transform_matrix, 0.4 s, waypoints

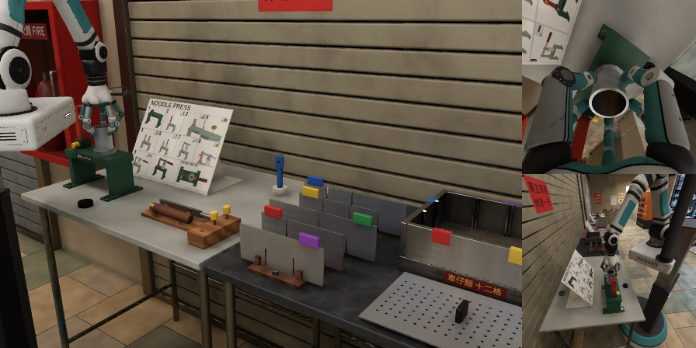R 192 373 216, 0 0 -100, -88 -47 0, 66, tips 0 -41 147, 39 -13 147, 24 33 147, -24 33 147, -39 -13 147. Base. Camera 680 -1350 615, 2 95 -31, 100 -3 -2
matrix: 0.468 -0.884 -0.003 0.192 -0.884 -0.468 0.000 0.373 -0.002 0.002 -1.000 0.216; gripper: 0.066; thumb: 0.000 -0.041 0.147; index: 0.039 -0.013 0.147; middle: 0.024 0.033 0.147; ring: -0.024 0.033 0.147; little: -0.039 -0.013 0.147
base: 0.000 0.000 0.000

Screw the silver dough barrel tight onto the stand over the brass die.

matrix: 0.848 -0.530 -0.007 0.191 -0.530 -0.848 0.004 0.373 -0.008 0.000 -1.000 0.216; thumb: 0.000 -0.040 0.147; index: 0.040 -0.013 0.147; middle: 0.025 0.033 0.147
